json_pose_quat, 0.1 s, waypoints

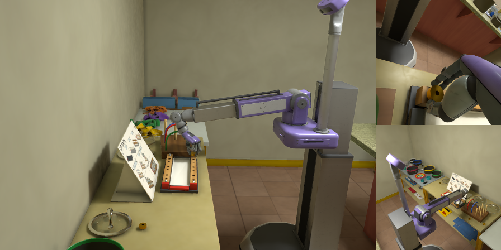R 634 69 902, 0 0 -100, -89 45 0, 25, tips 15 26 122, 24 65 123, 6 67 123, -9 32 78, -19 32 70. Base. Camera 739 1984 1659, -3 -96 -29, -100 3 2
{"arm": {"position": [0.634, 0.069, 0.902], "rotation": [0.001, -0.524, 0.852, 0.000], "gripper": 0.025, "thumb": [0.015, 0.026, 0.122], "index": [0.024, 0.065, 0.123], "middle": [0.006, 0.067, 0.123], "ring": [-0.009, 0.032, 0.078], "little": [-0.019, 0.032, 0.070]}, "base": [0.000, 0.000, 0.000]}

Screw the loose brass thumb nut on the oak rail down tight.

{"arm": {"position": [0.635, 0.069, 0.902], "rotation": [0.001, -0.512, 0.859, 0.000], "gripper": 0.009, "thumb": [0.016, 0.034, 0.119], "index": [0.023, 0.059, 0.122], "middle": [0.006, 0.064, 0.121], "ring": [-0.009, 0.031, 0.074], "little": [-0.017, 0.031, 0.066]}}
